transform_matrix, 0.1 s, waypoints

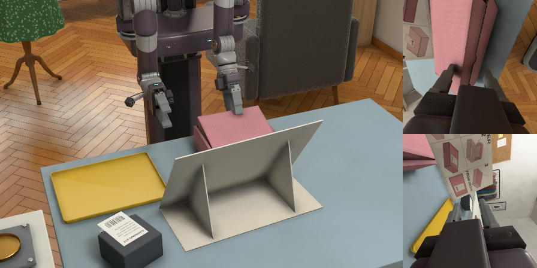R 521 -225 161, 99 -4 -14, 14 -4 99, 45. L 464 26 98, 50 -2 -87, -87 3 -50, 70. Base. Camera 2004 -647 1044, -80 29 -52, 35 94 -2
right matrix: 0.044 0.139 0.989 0.521 0.998 -0.040 -0.038 -0.225 0.034 0.989 -0.141 0.161; gripper: 0.045
left matrix: -0.037 -0.865 0.500 0.464 -0.999 0.032 -0.020 0.026 0.001 -0.500 -0.866 0.098; gripper: 0.070
base: 0.000 0.000 0.000

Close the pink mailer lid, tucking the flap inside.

right matrix: 0.044 0.140 0.989 0.521 0.998 -0.040 -0.038 -0.224 0.034 0.989 -0.141 0.160
left matrix: -0.038 -0.865 0.500 0.457 -0.999 0.033 -0.019 0.025 0.000 -0.501 -0.866 0.083; gripper: 0.071
base: -0.001 0.001 0.000
